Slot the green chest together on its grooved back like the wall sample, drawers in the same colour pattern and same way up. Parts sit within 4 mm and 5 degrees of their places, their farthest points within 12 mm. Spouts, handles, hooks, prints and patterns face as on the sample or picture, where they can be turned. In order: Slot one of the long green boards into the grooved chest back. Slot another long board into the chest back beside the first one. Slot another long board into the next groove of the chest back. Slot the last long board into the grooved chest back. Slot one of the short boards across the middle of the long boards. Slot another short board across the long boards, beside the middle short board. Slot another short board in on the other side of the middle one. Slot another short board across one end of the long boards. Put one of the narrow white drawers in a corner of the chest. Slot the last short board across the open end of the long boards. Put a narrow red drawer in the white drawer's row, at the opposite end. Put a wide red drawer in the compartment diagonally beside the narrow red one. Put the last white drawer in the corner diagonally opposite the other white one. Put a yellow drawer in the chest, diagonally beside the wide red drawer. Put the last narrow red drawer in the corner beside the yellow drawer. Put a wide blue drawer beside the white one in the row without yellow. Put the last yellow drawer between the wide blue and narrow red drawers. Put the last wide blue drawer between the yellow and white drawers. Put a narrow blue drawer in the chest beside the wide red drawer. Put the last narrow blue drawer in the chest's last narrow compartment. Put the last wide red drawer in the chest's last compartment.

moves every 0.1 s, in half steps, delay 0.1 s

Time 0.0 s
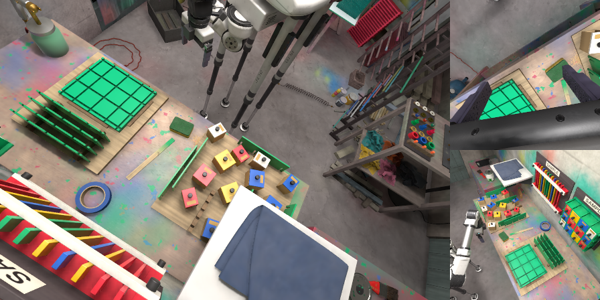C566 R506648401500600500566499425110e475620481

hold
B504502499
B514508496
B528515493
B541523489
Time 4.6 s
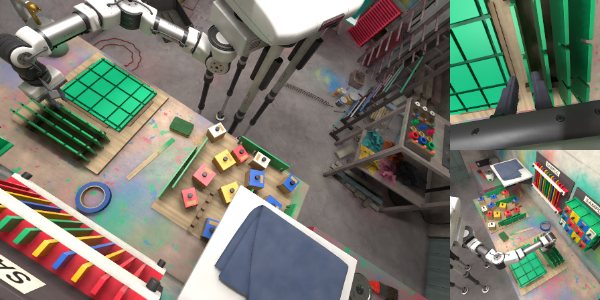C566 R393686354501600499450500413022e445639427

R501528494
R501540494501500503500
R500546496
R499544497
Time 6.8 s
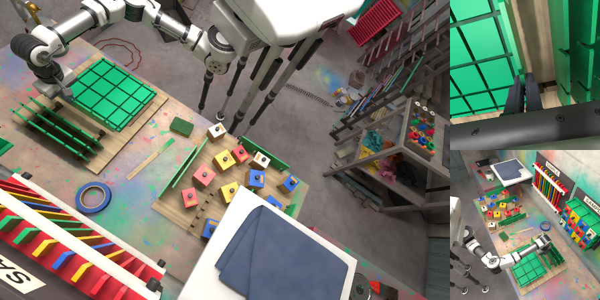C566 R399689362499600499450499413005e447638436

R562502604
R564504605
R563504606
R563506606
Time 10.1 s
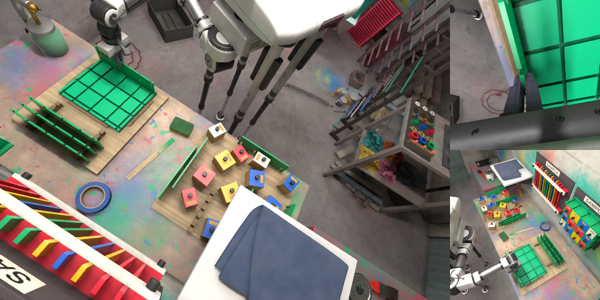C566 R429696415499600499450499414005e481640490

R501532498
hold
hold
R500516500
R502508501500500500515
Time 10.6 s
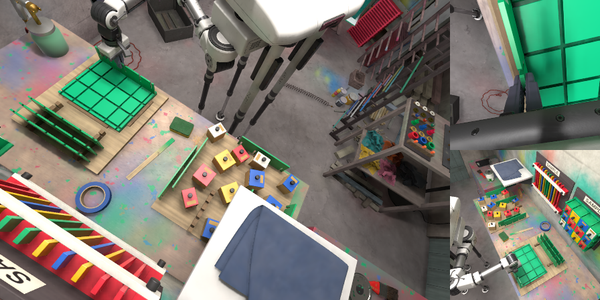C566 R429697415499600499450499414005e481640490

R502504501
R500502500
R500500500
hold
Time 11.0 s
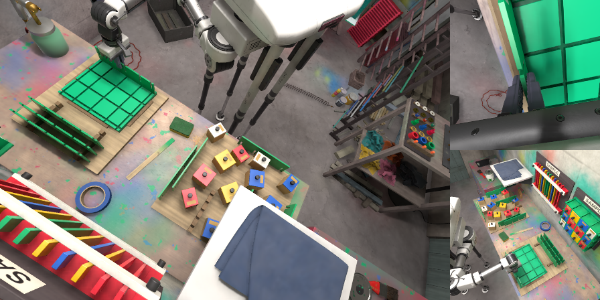C566 R429697415499600499450499414016e481641490

hold
hold
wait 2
R501488498
R501474498
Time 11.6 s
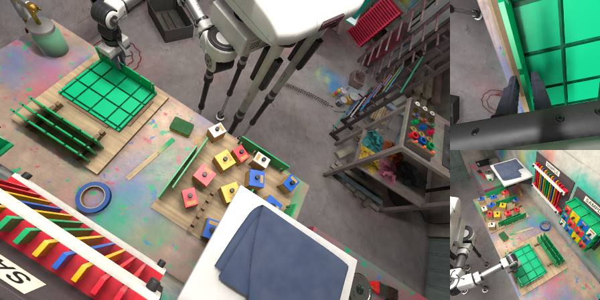C566 R429697415499600499450499414020e481640490

R499456497
R495448492500500500503
R484454472
R469470450
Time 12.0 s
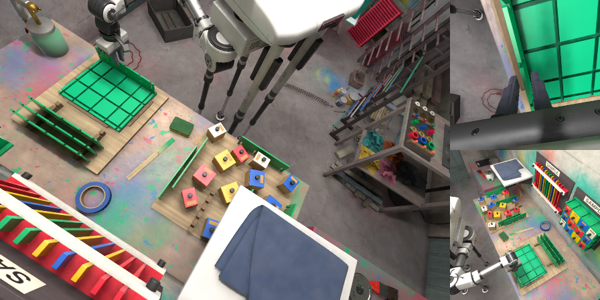C566 R429690414499600499450499414020e481637489

R453486422
R443496404e424486420
R438500396e420490407
R438500396e428494405
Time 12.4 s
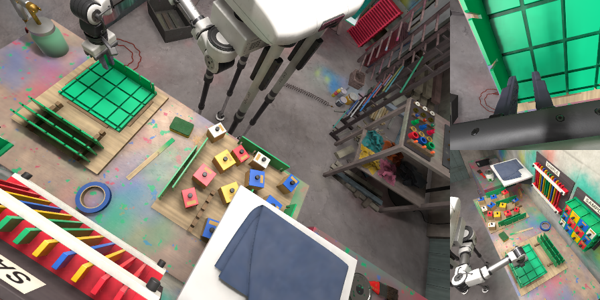C566 R421686400500600500450499414023e469634477

R438500396
R439500395
R437502394
R438502396
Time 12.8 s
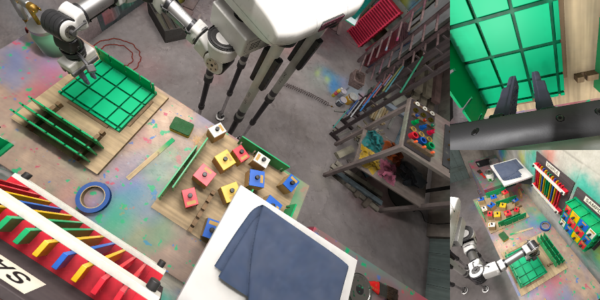C566 R409685379500600500450500414023e456634457

R438500396
R439500399
R443502404497500501500
R449502417
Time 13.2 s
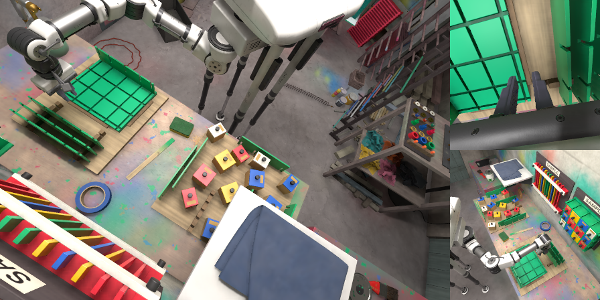C566 R397686359500600500450500414023e447636434

R461502440
R476502462
R487502483
hold
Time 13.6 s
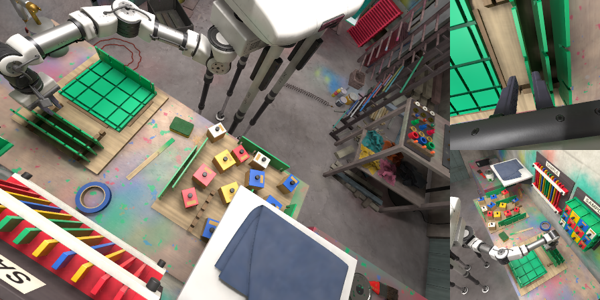C566 R389686345501600499450499414023e445639416

hold
hold
R500512500
R500526500
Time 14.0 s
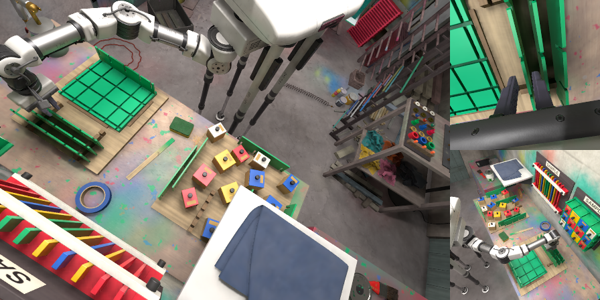C566 R388686345500600499450499414023e445639415

R499546502
R499554502
R500548500500498500500
R501534498500498500477
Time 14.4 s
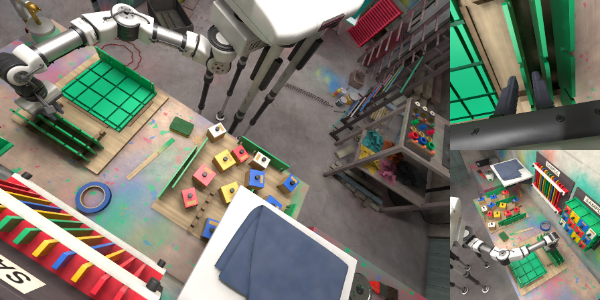C566 R388695345500600499450499414023e444643417

R500520500
R500510500
hold
hold
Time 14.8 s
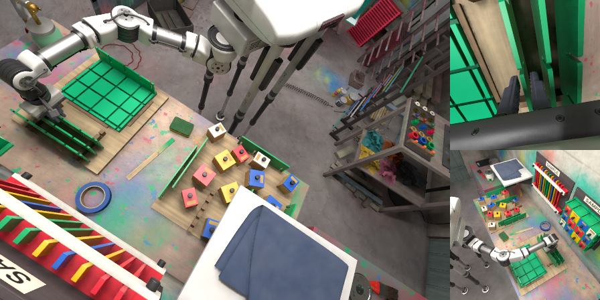C566 R388699345500600499450499413010e443645418

hold
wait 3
R500490500
R500478500
R501462503
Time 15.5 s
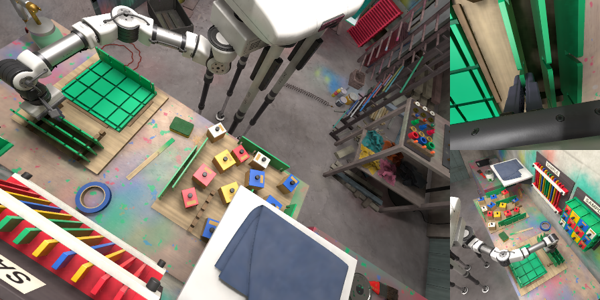C566 R388698345500600499450499413005e443645417

R505456508
R518462529
R532476551
R543486576
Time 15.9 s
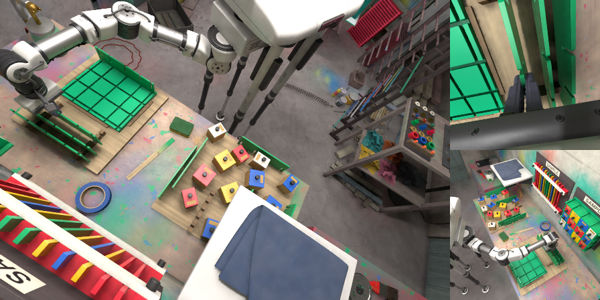C566 R390691347500600499450499413005e444641420

R551494588
R555500595
R557502596
R557504596
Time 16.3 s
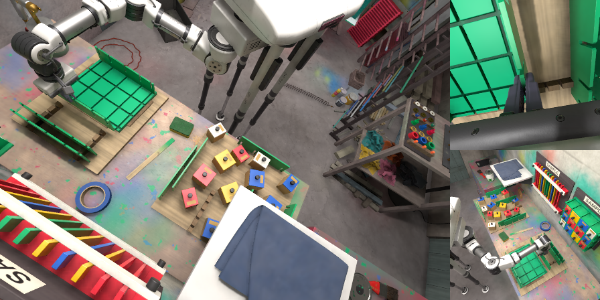C566 R399689363499600499450498413005e448637440

R555504595
R555506595e551490595
R555506595502500497500
R552506586
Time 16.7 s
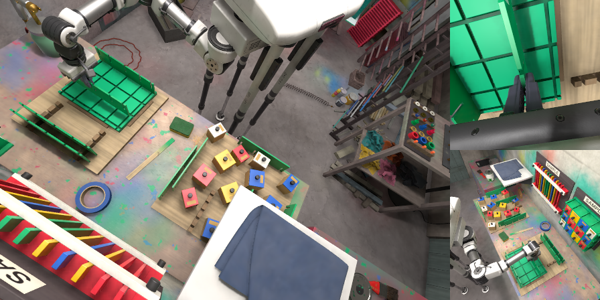C566 R410690382499600499450498413005e457636461

R544508572
R531508550
R518506532
R508504514
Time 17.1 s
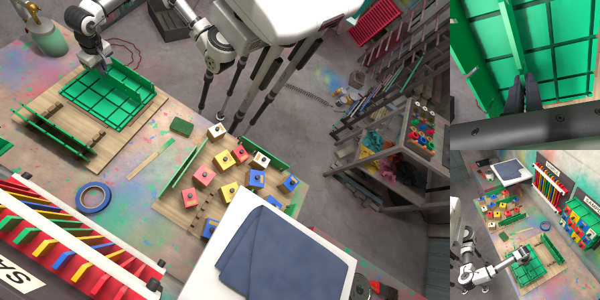C566 R419691397500600499450499413005e466636474

hold
hold
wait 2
R497504501
R497508501
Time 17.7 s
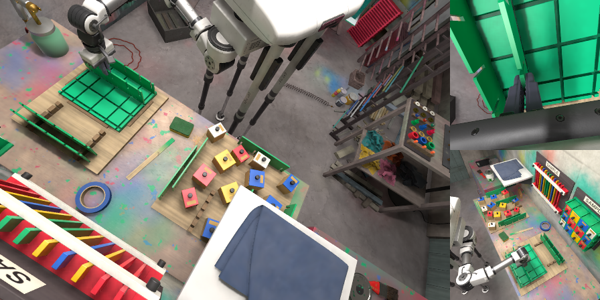C566 R420692399500600499450500413005e468636476

R497510501502502501500
R499510502
R500510500
R500512500
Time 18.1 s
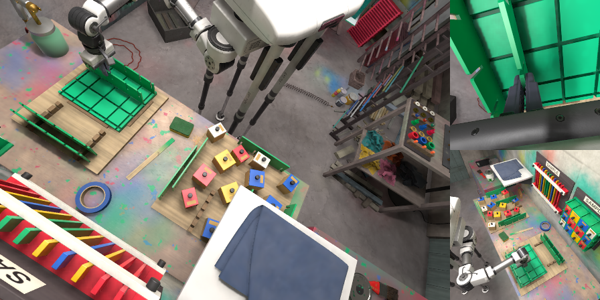C566 R419693399500600500450500414005e467636476

R501514498
R501516498
hold
hold
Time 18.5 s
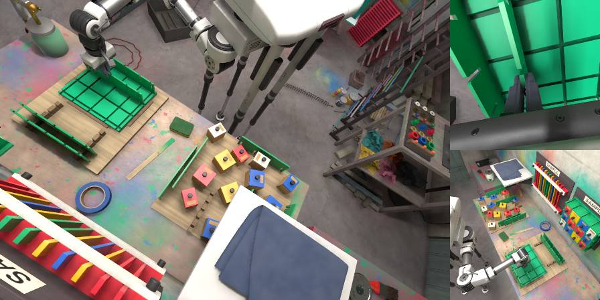C566 R419695399500600500450500414005e467637476

R500508500
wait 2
R501506498
R501508498
R501514498
R501524498
R501532498
R501536498
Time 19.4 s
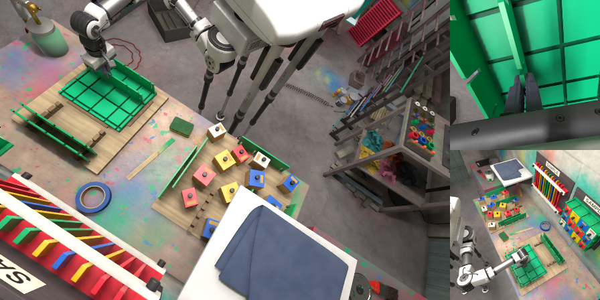C566 R420696399500600500450500414005e467638476

hold
hold
R501518498
R501508498501500498515
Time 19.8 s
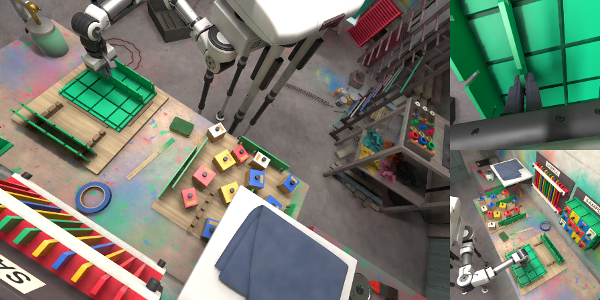C566 R420697399500600500450500414005e466639476

R501504498
R501502498
hold
hold
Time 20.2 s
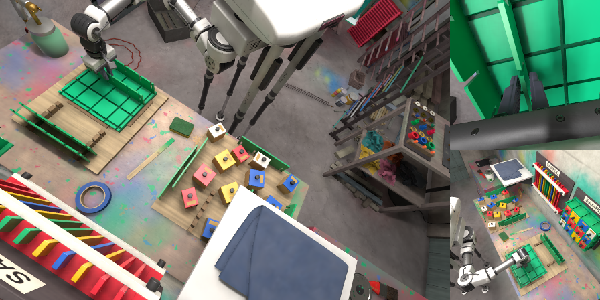C566 R420698398501600500450501414020e466638476

R500498500
hold
hold
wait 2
R500490500
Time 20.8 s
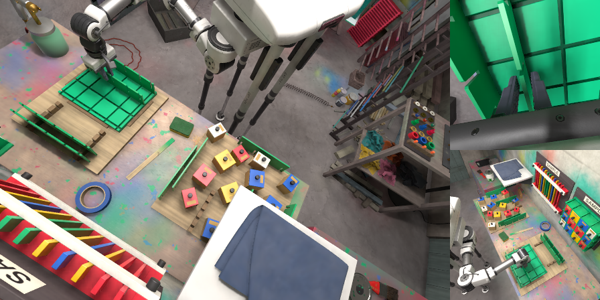C566 R420697398501600500450501414020e466638476

R500478500
R500460500
R499448497
R490452482
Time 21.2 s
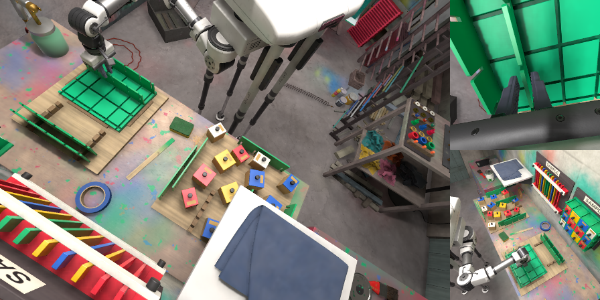C566 R420692398501600500450501414020e467637476

R477466464500500500503
R462482438
R453492419
R445500408499500502500
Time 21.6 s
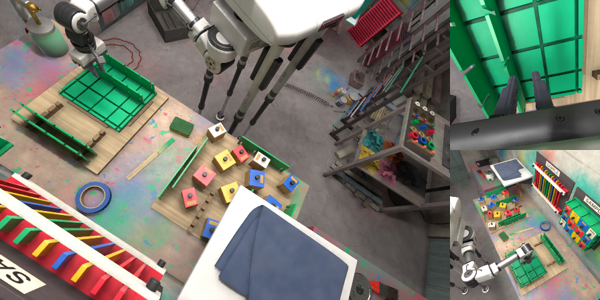C566 R414686390501600500450501414023e463633469

R445502405
R443502404
R443500404
R443500404
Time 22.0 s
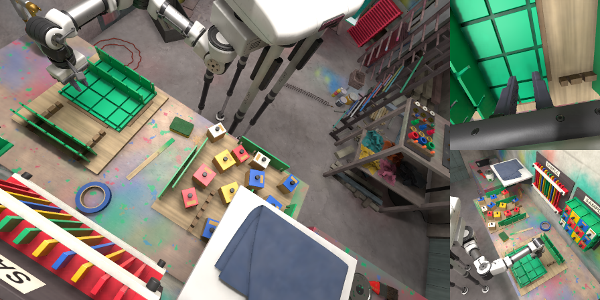C566 R404686371501600500450500414023e452634450

R443500404
R443500404
R444502407
R448502414499498502500
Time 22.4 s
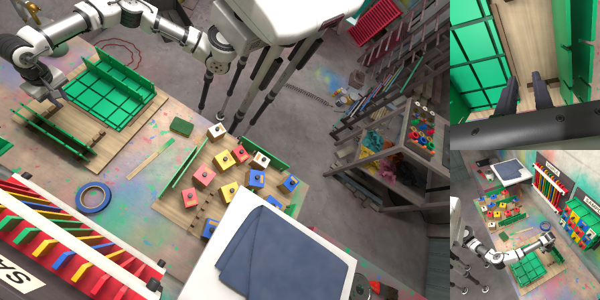C566 R392686352501600500450501414023e446637427

R457502426
R468500449
R479502469
R489502487
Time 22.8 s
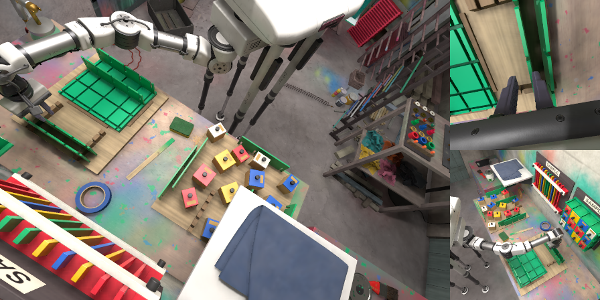C566 R385686338501600500450500413023e445640405

R496502495499500502500
hold
hold
hold
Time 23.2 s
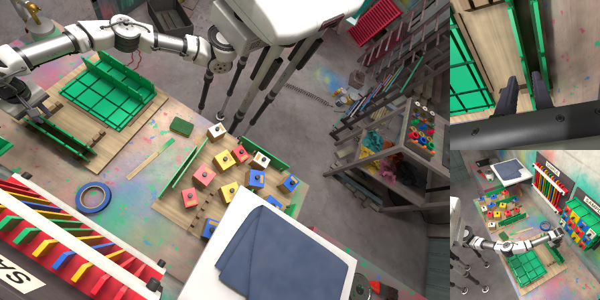C566 R384686337500600499450499413023e446641402

R500512500
R500526500
R500546500
R498554499
R500548500
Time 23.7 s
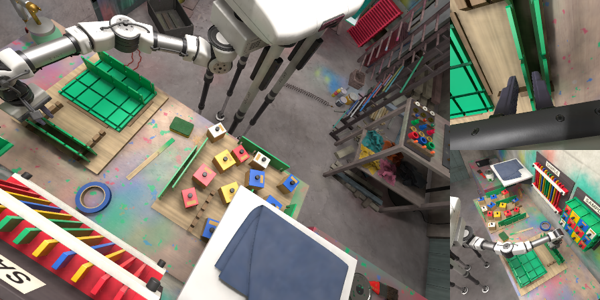C566 R384691337500600499450499413023e445643404

R500534500500502500477
R500520500
hold
R500502500
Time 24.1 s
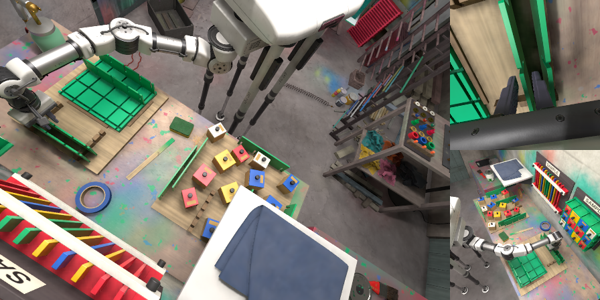C566 R384698337500600499450499414023e444647405

R500500500
hold
hold
hold
hold
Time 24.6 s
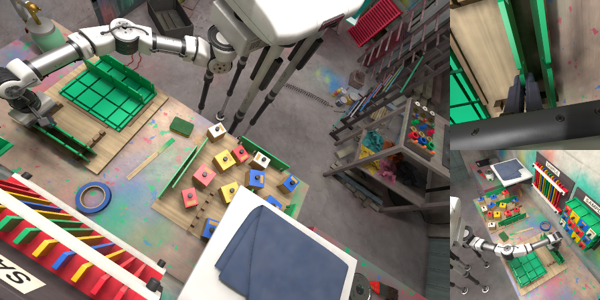C566 R384699337500600499450499414005e444647405

R500490500
R500478500
R502462504
R507456509
R518462529
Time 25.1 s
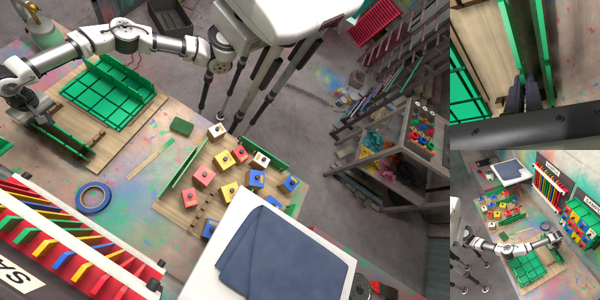C566 R384695337500600499450499414005e444645405

R531474553
R544488579
R553496591e509474626
R557502596
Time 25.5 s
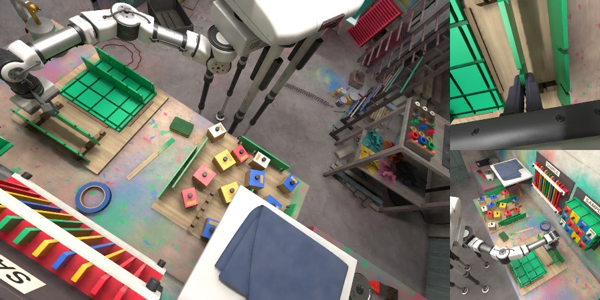C566 R389689347499600499450499414005e444640419

R557504596
R557506596
R555508595
R552508589
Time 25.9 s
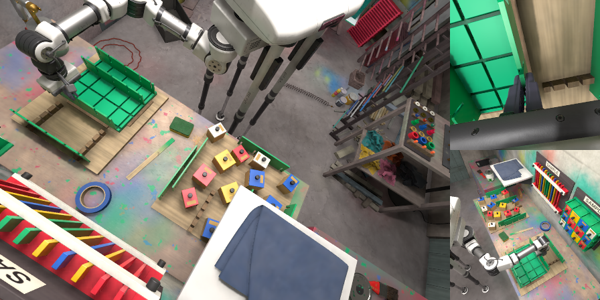C566 R400690366499600499450499414005e449636443

R544508575
R531508553
R518508532
R510506515
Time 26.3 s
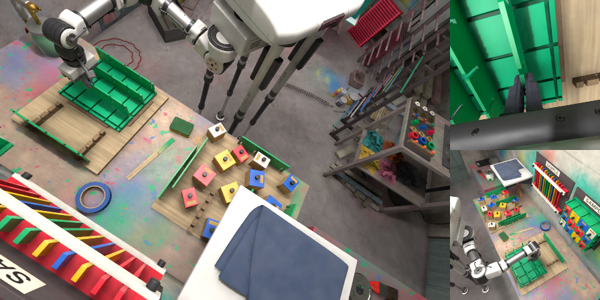C566 R409691381500600499450499414005e456636459

hold
hold
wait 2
R500502500
R500506500502500501500
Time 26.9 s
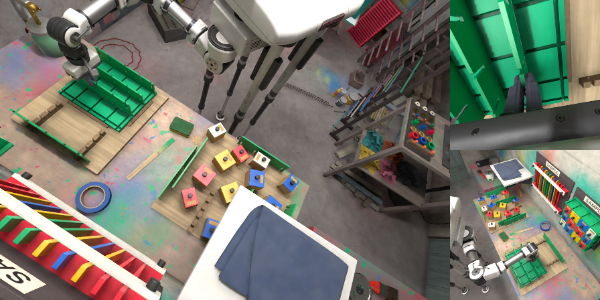C566 R410692383500600499450499414005e457636461

R501510498
R501510498502500501500
R500510500
R500510500
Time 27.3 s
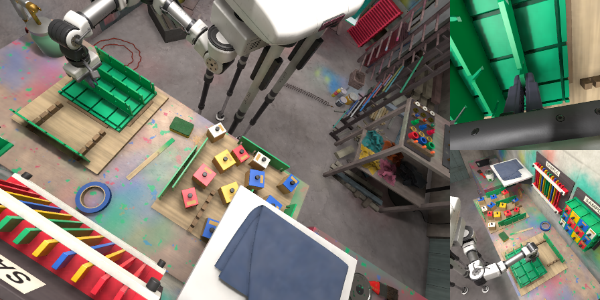C566 R411693383500600500450500414005e457636461

R500514500
R500516500
hold
hold
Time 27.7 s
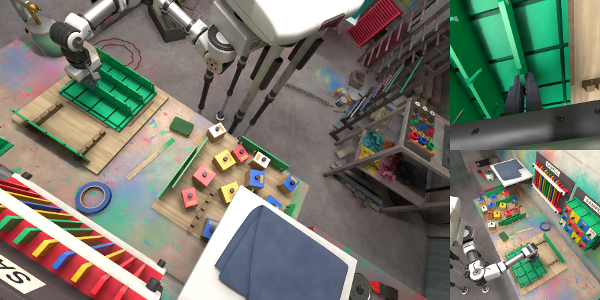C566 R411695383500600500450500414005e456637461

hold
R498516499
R498524499
R498530499
R498534499
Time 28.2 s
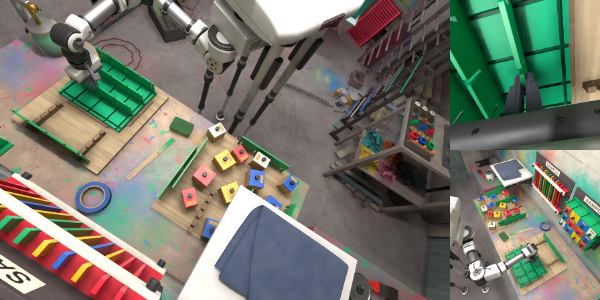C566 R411696383500600500450500414005e456638461

R498532499
hold
hold
R498518499
R500508500502500501515
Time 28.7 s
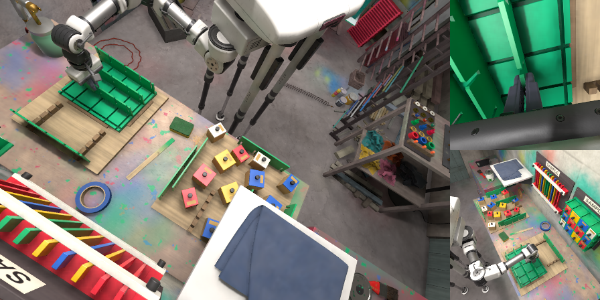C566 R411697383500600499450499414005e456639461

R500504500
R500502500
hold
R498500499499500502500
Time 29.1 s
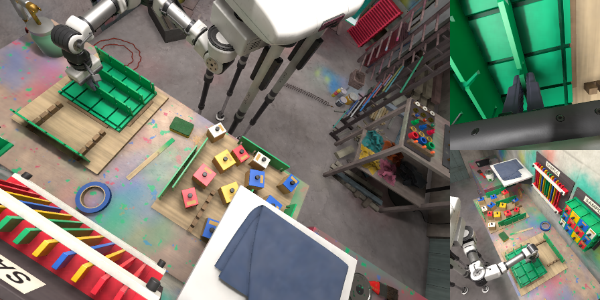C566 R411698383500600500450500414015e456638461

hold
hold
hold
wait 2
R500488500
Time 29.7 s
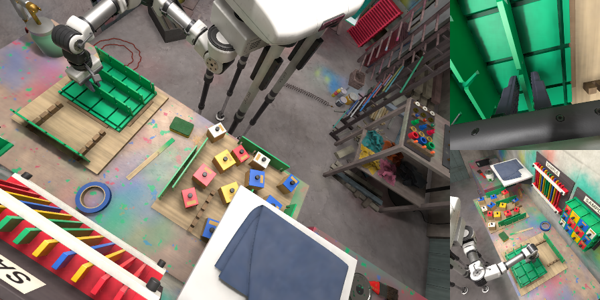C566 R410698382499600499450499414020e456638461

R500476500
R501458498
R499450495
R493452477
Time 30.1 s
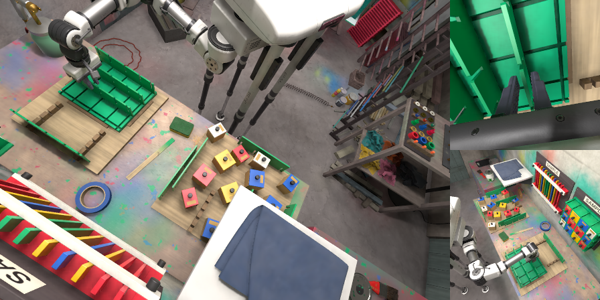C566 R410692382499600499450499414020e457636461

R483468453500500500503
R474484426
R464494407
R461500396
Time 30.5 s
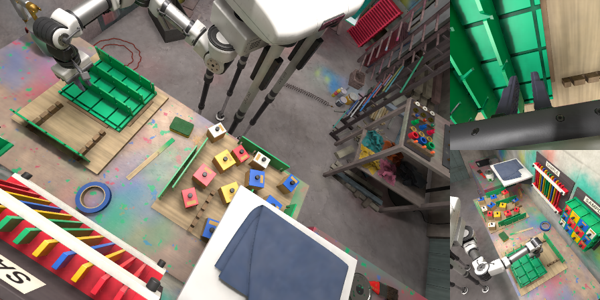C566 R407686372500600500450499414020e453634453

R461500393
R461500393
R460500395
R461500393
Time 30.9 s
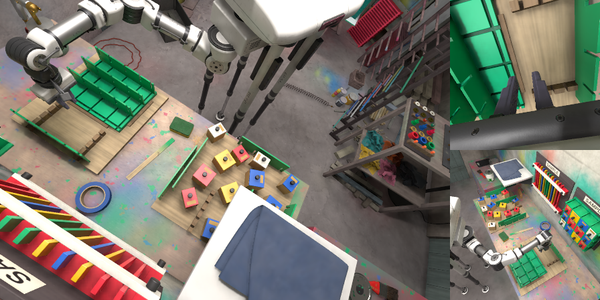C566 R399686351500600500450500414023e447636431

R460500395498500499500
R463500404
R467502418
R477502440
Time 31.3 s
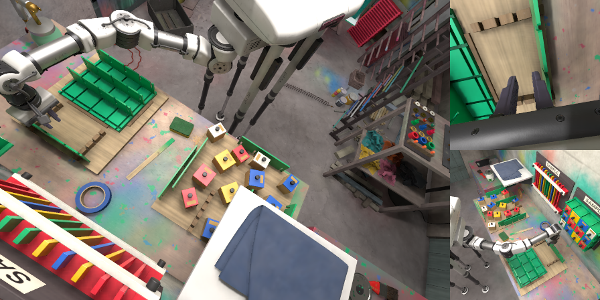C566 R392686331501600499450500414023e446639405

R485502463
R493500484
hold
hold
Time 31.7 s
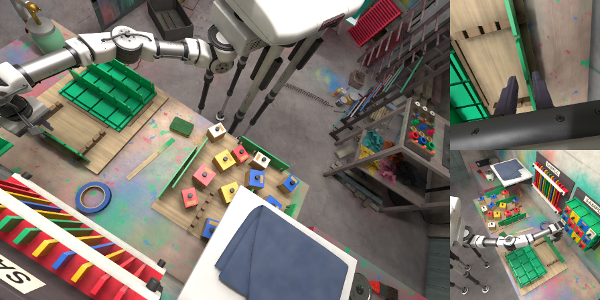C566 R389686324501600499450500414023e449641391

hold
hold
R500514500
R500528500499498502500
R497546501
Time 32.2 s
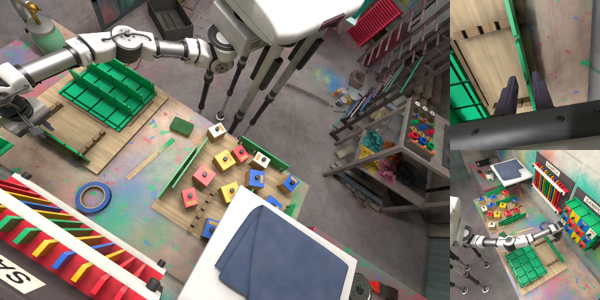C566 R389688324500600499450500414023e448642391

R497554501
R500548500
R500534500500500500477
R500520500
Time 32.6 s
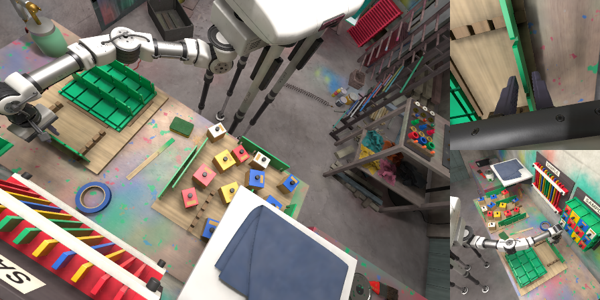C566 R389697324500600499450499413023e446646394

hold
R500504500
R500500500
hold
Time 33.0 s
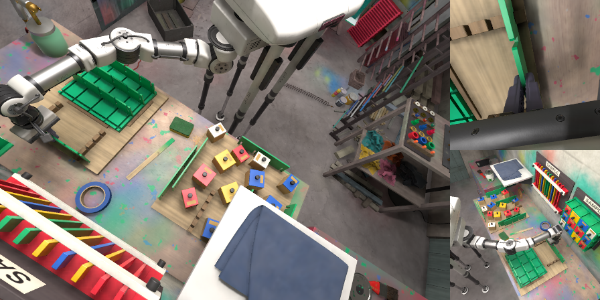C566 R389699324500600499450499413005e446647395

hold
R500490500
R500476500
R503460502
R507454509
